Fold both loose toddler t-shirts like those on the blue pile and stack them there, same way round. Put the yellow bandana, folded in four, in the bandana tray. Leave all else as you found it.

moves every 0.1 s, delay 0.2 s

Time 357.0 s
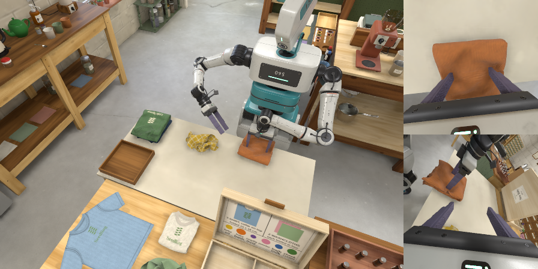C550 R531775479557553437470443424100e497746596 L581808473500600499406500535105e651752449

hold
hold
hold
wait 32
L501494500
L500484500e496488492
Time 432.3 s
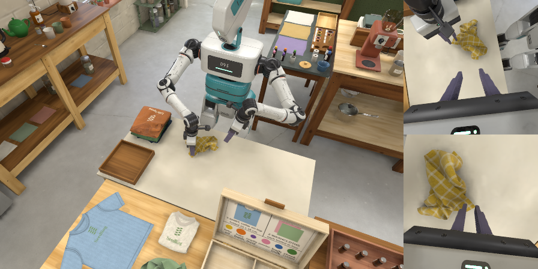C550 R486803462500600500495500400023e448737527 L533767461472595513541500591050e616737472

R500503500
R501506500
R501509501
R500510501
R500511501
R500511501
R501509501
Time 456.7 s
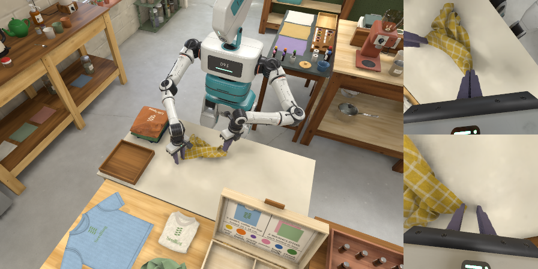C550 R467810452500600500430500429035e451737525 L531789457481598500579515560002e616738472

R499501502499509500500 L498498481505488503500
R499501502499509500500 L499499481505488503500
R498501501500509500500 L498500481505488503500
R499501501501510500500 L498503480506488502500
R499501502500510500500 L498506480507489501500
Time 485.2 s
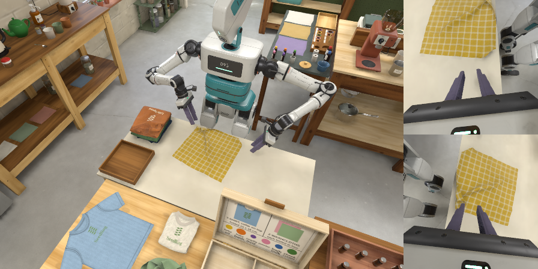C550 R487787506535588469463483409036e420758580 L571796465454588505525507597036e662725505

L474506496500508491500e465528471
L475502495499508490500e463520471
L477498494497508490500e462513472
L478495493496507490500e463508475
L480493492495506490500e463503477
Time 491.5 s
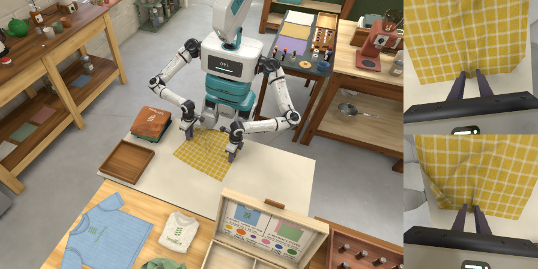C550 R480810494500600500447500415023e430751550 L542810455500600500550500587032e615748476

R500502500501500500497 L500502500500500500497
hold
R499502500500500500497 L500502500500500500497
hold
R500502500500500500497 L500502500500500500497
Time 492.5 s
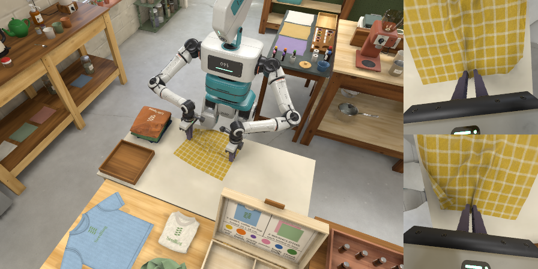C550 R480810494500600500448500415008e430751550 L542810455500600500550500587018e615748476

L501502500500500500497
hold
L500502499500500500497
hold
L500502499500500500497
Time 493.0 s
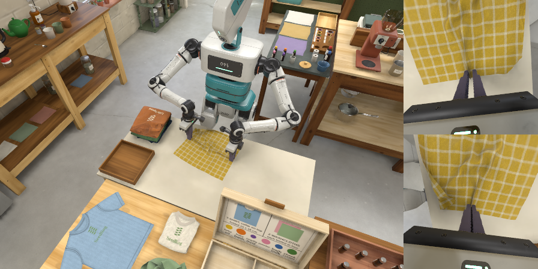C550 R480810494500600500448500415002e430751550 L542810456499600500550501587012e615748476

hold
hold
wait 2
R500502500501500500497 L501502500500500500497
hold
hold
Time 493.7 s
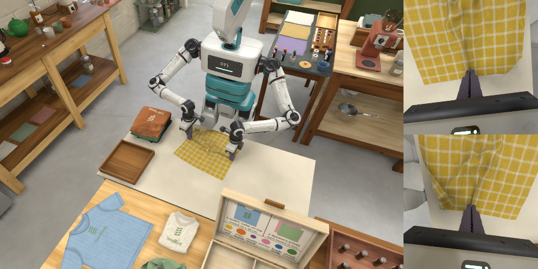C550 R480810494500600500448500415002e430751550 L542810455499600500550501587002e615748476

R500502501500500500504 L500502500500500499504
hold
hold
R499497500 L501497500
R499491501 L501492500500501500500
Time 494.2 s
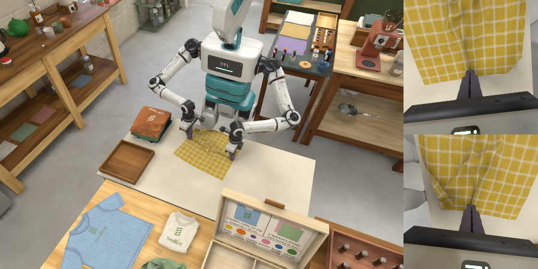C550 R480810494500600500448500415002e430751549 L542810455500600500550500587002e614748476

R499484500 L501484499500502501500
R500479500 L500479500501502501500
R500477500499499499500e495486496 L500477500
R499477499e492481497 L500477500501500501500
R497478498499499498500e493483498 L500478500501499501500
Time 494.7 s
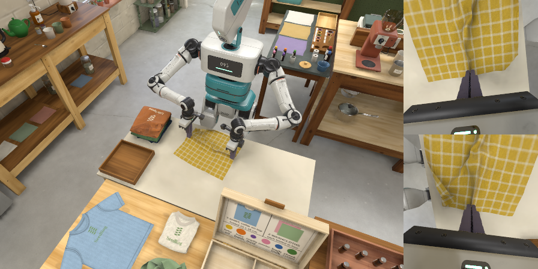C550 R479804494500600500448500415002e429749549 L543804455499600500552500586002e615746475

R497478498e495486498 L500478500501499502500
R496478498500499499500e495485498 L499478500501499502500
R497478497499498499500e493480499 L499478500501498501500e501485495
R497479497499498498500e494482500 L499478500501498501500e502481494
R496478497499499498500e495486501 L499478500501499502500e502484496
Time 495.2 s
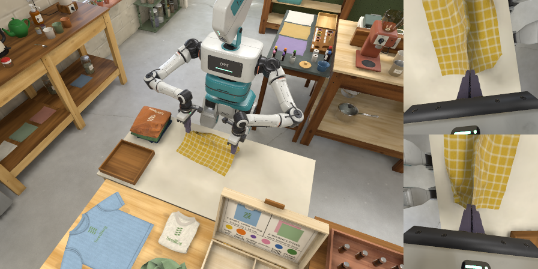C550 R478792493503600499449500414002e426740547 L542792455496600502551501586002e616741473

R495478497499499498500e495484501 L499478501502499502500e504485497
R496479497499498498500e494480501 L499478500502498502500e502482496
R496479497499498498500e495483501 L498479500501498502500e501485497
R495478497499498498500 L497479501501499502500e500490498
R495478497499498498500 L497478501501499502500e500488498
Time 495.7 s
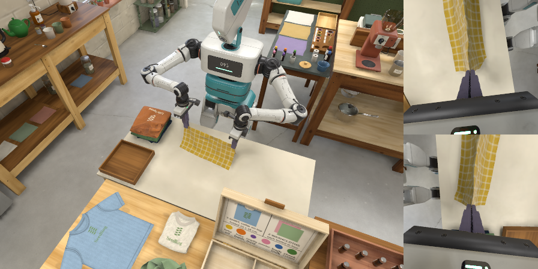C550 R476781492506600497452500412002e422730548 L542781455493600504548500588002e617732471

R495479497499499498500 L496479501501498502500e499482497
R496483497499499498500 L497483500
R497488498e498488501 L498488500501499501500
R498494499 L499494500
L500498500
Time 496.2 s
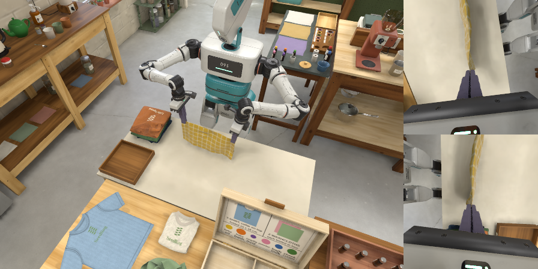C550 R474768490510599495455500411002e421725548 L540768456490599505545500589002e617724469

hold
hold
hold
hold
hold
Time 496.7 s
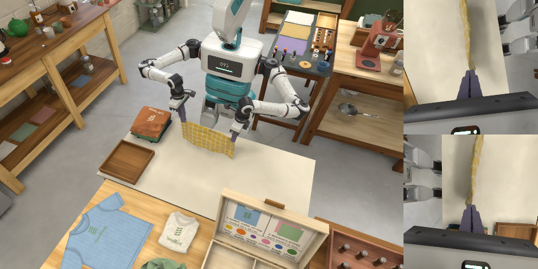C550 R473767490510599495455500411002e421722549 L540767456489599506545500589002e617724469

hold
hold
hold
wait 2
R501500503 L501500505
R501500507499499500500 L502500510499499501500
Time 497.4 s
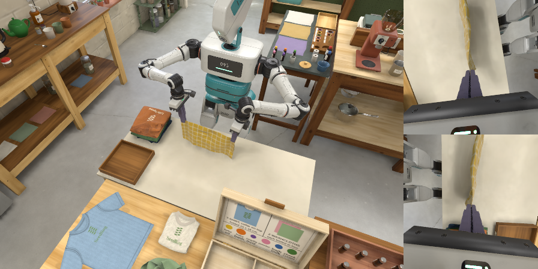C550 R473767490510599495455500411002e421722549 L540767456489599506545500589002e617724469

R500500512498498500500 L503501515499499502500
R501501515497498500500 L503501519499499502500
R501501516497498500500 L503501521499498502500
R501501516498498499500 L504501521499498502500
R502502516498498499500 L505502520498498502500
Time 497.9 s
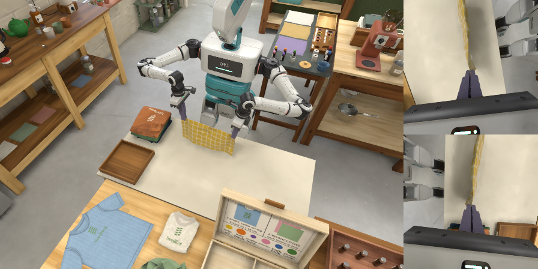C550 R473767494510599492457497410002e418723553 L541767462487599504544503590002e620724471

R503502516497498500500 L505502520498498503500
R503502516497498500500 L504502521499499503500
R504502517497498500500 L505502520499499503500
R505503517497498500500 L505503519498498503500
R506503518497499500500 L506503520498499502500
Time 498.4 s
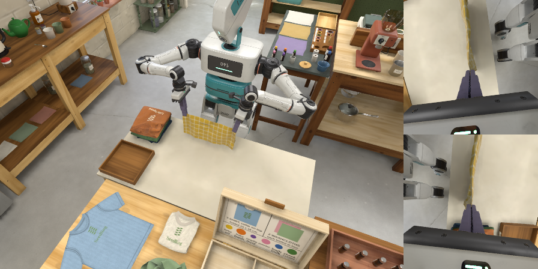C550 R475768503511598487460492409002e414724561 L543768473482598499541508591002e627725473

R506504518497499499500 L507504520498500502500
R506505517497500499500 L507505519499500502500
R507506518497500500500 L508506518499500502500
R508506517497500500500 L508506517498500503500
R507505514498499500500 L506505512
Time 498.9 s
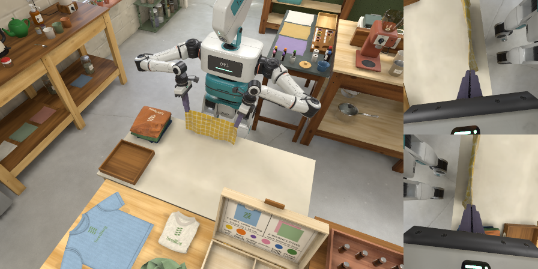C550 R478770514512597480461486409002e411725569 L547770485477597495538514591002e633726477

R506504510499499500500 L504504507
R503503505 L502503502500501500500
hold
hold
hold
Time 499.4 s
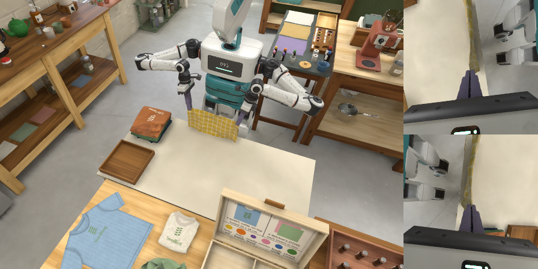C550 R481772519512597477462483409002e410727572 L549772490474596493539517591002e638727480

R500500499499500500500
hold
R500501500500500500500 L500501500
R499504499501500499500 L500504500501499500500
R498508496503500499500 L500508498502499499500
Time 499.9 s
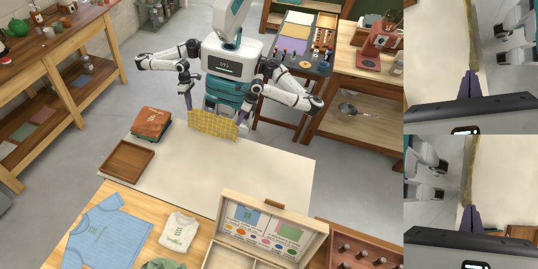C550 R481772519512596477462483409002e410727572 L549772490474596493539517591002e638727480

R497512493504500499500 L498512494503500498500
R496513491505500499500 L496513491504500498500
R495512489505500499500 L495512489504500498500
R494511488504500499500 L494511488504500498500
R494510487504500499500 L494510487504500498500
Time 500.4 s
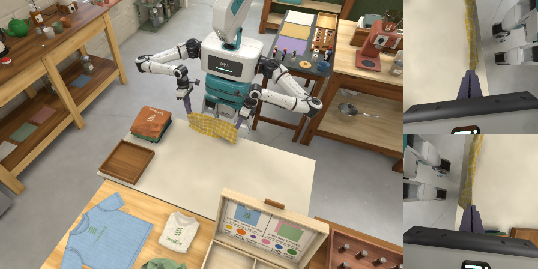C550 R479778516514598484462490408002e411729571 L548778487477597498538511592002e637729480

R494510487504501499500 L494510487503500497500
R495511487504500499500 L495511487504500497500
R495511488505500499500 L495511487504500497500
R495511488506500499500 L495511488504500497500
R495511488505500499500 L495511489505500497500
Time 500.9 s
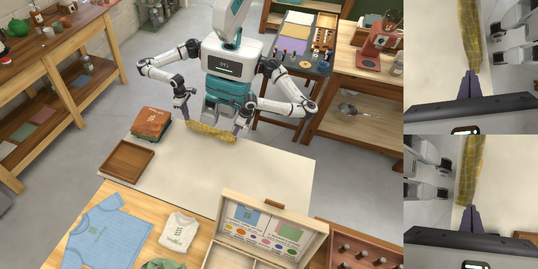C550 R476784509516598492462499408002e413732567 L545784480482598507539501592002e632732477

R495511488505500499500 L495511488505500497500
R495511488505500499500 L494511488504500497500
R495511488505500499500 L494512488504500497500
R494511488505500499500 L495512488504500496500
R494511488505500499500 L496511488504500497500
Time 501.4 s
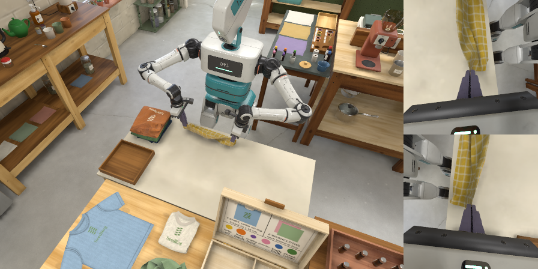C550 R474790502519598503462510408002e416734560 L542790473488598516539490592002e625735474

R495511488505500498500 L495510488504500498500
R495511488504500498500 L494511488504500498500
R495511488504500499500 L494511488504500497500
R495511488504500499500 L495511488504500497500
R494511487505500499500 L495511488503500498500
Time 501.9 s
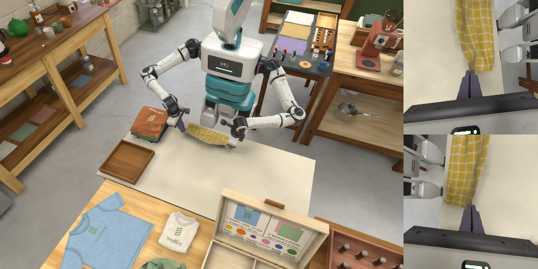C550 R471796496522597512462520410002e420736554 L540796466493597524538480590002e617737472

R494511488505500499500 L495510488503500498500
R495510488504500499500 L494510487504500497500
R495510487504500500500 L494510487504500497500
R494510487505499500500 L494510487503500497500
R494510487505499500500 L495510487503501497500
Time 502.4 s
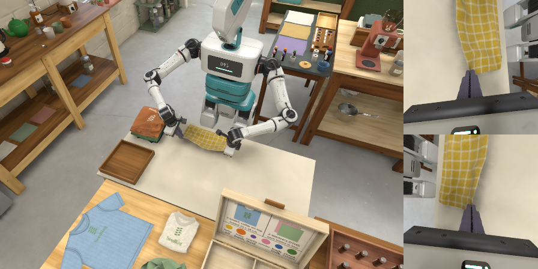C550 R468802489524595521463529412002e426738546 L537802460498595532537471588002e607739470

R495509488504499500500 L495510488503501497500
R496507490503500500500 L496508491503500497500
R497505493503500500500 L497505494502500498500
L498502497
R500500499
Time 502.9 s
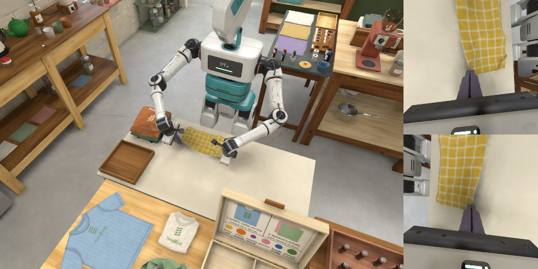C550 R465807483524592530464537414002e435738537 L534807454504592538536463586002e595740469

hold
hold
R500500500500500500528 L500500499500500499528
hold
hold
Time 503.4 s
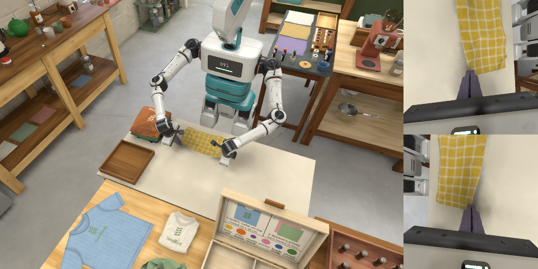C550 R465807482524592531464538415002e437738535 L534807453504592538536463586002e593740469

hold
hold
hold
hold
hold
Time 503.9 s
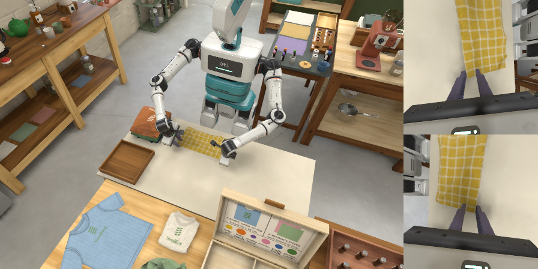C550 R465807482524592531464538415030e437738535 L534807453505592538536463586030e592739469

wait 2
R499500497498500500500 L499499497498500502500
R497499494495500501500 L498499494496500503500
R496496491492501502500 L496496491494499504500
R495493489491501502500 L495493490492499506500
R495489490491501501500 L496489490492500506500
R497486492491501501500 L497487492493500506500
